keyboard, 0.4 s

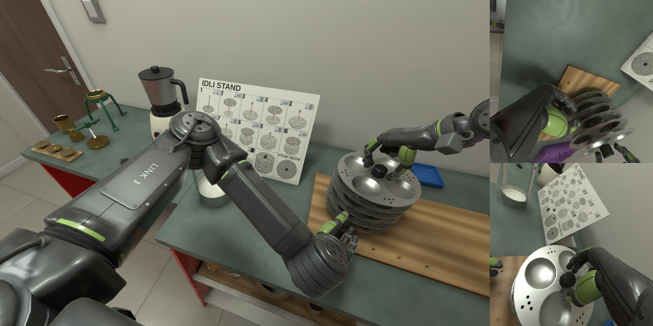R 335 357 359, 0 100 0, -51 0 86, 40, tips 15 20 125, 24 74 125, 7 74 125, -10 40 66, -22 39 59. L 228 427 259, 71 4 71, 3 -100 3, 13, tips 15 -33 124, 21 -61 125, 4 -61 125, -13 -61 121, -28 -63 110. Base. Camera 542, 0 68 73, 100 0 0

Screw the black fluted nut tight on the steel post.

R> a1 w1 q31 L> x1
